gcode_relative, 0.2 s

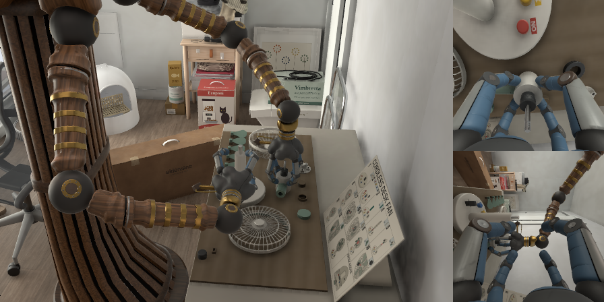R 525 -178 1057, 0 100 0, 71 0 70, 80, tips 0 -50 179, 50 0 179, 0 50 178, -50 0 179. L 688 63 851, 0 0 -100, -60 80 0, 50, tips 0 33 178, 35 0 178, 0 -36 178, -35 0 178. Base. Camera 623 -1470 1886, -9 85 -52, 99 10 0

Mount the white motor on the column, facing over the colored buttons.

T1 G91 G1 X-0.7 Y32.8 Z-0.5 A0.0 B-0.2 C0.3 S79.8
T2 G91 G1 X-1.9 Y3.1 Z22.3 A-4.0 B1.0 C3.3 S34.9
